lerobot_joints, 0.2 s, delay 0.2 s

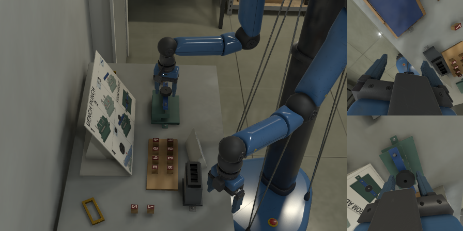R joints 28 -10 106 0 -96 115, 337 -354 109, 0 0 -100, -61 80 0, 59. L joints 0 27 75 0 -102 0, 594 215 198, 0 0 -100, 0 -100 0, 94. Torso joints 816. Base. Camera 1352 772 1430, -50 -52 -69, -75 66 4
{"right_j1.pos": 28.1, "right_j2.pos": -10.2, "right_j3.pos": 106.2, "right_j4.pos": -0.1, "right_j5.pos": -96.0, "right_j6.pos": 114.6, "right_grip.pos": 62, "left_j1.pos": -0.1, "left_j2.pos": 26.7, "left_j3.pos": 75.3, "left_j4.pos": 0.0, "left_j5.pos": -101.9, "left_j6.pos": 0.1, "left_grip.pos": 100, "t1.pos": 815.9, "forward.pos": 0.0, "left.pos": 0.0, "turn_left.pos": 0.0}

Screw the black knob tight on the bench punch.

{"right_j1.pos": 28.2, "right_j2.pos": -10.1, "right_j3.pos": 106.1, "right_j4.pos": 0.0, "right_j5.pos": -96.2, "right_j6.pos": 64.0, "right_grip.pos": 62, "left_j1.pos": -0.1, "left_j2.pos": 26.7, "left_j3.pos": 75.3, "left_j4.pos": 0.0, "left_j5.pos": -101.9, "left_j6.pos": 0.1, "left_grip.pos": 100, "t1.pos": 815.9, "forward.pos": 0.0, "left.pos": 0.0, "turn_left.pos": 0.0}
